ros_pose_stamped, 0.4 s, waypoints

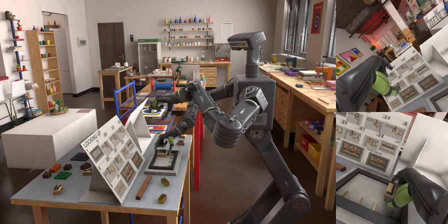R 488 10 48, 19 39 -90, 98 1 21, 37, tips 15 11 124, 15 82 126, 6 44 74, -10 40 66, -22 40 59. L 472 200 322, 49 -4 -87, -87 8 -49, 37, tips 15 -11 124, 15 -82 126, 6 -43 74, -10 -40 66, -21 -39 59. Base. Camera 229 1373 657, 15 -95 -26, -99 -15 -2
right_pose: {position: {x: 0.4881, y: 0.0101, z: 0.0479}, orientation: {x: -0.671, y: -0.707, z: -0.213, w: 0.067}}
right_gripper: {position: 0.0367}
right_thumb: {thumb_x: 0.0148, thumb_y: 0.0113, thumb_z: 0.1244}
right_index: {index_x: 0.0147, index_y: 0.0823, index_z: 0.1256}
right_middle: {middle_x: 0.0064, middle_y: 0.0437, middle_z: 0.0739}
right_ring: {ring_x: -0.0101, ring_y: 0.0400, ring_z: 0.0662}
right_little: {little_x: -0.0216, little_y: 0.0395, little_z: 0.0592}
left_pose: {position: {x: 0.4719, y: 0.1999, z: 0.3219}, orientation: {x: -0.653, y: 0.714, z: -0.185, w: 0.173}}
left_gripper: {position: 0.0365}
left_thumb: {thumb_x: 0.0150, thumb_y: -0.0111, thumb_z: 0.1245}
left_index: {index_x: 0.0151, index_y: -0.0820, index_z: 0.1256}
left_middle: {middle_x: 0.0063, middle_y: -0.0432, middle_z: 0.0739}
left_ring: {ring_x: -0.0097, ring_y: -0.0399, ring_z: 0.0657}
left_little: {little_x: -0.0210, little_y: -0.0390, little_z: 0.0594}
base: {forward: 0.0000, left: 0.0000, turn_left: 0.000}

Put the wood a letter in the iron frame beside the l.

right_pose: {position: {x: 0.4864, y: -0.0051, z: 0.1017}, orientation: {x: -0.674, y: -0.706, z: -0.210, w: 0.053}}
right_gripper: {position: 0.0368}
right_thumb: {thumb_x: 0.0148, thumb_y: 0.0119, thumb_z: 0.1244}
right_index: {index_x: 0.0150, index_y: 0.0831, index_z: 0.1255}
right_middle: {middle_x: 0.0064, middle_y: 0.0437, middle_z: 0.0740}
right_little: {little_x: -0.0210, little_y: 0.0397, little_z: 0.0587}
left_pose: {position: {x: 0.4718, y: 0.2001, z: 0.3220}, orientation: {x: -0.653, y: 0.714, z: -0.185, w: 0.174}}
left_gripper: {position: 0.0362}
left_thumb: {thumb_x: 0.0151, thumb_y: -0.0110, thumb_z: 0.1245}
left_index: {index_x: 0.0149, index_y: -0.0825, index_z: 0.1256}
left_middle: {middle_x: 0.0063, middle_y: -0.0436, middle_z: 0.0734}
left_ring: {ring_x: -0.0098, ring_y: -0.0408, ring_z: 0.0651}
left_little: {little_x: -0.0208, little_y: -0.0389, little_z: 0.0594}
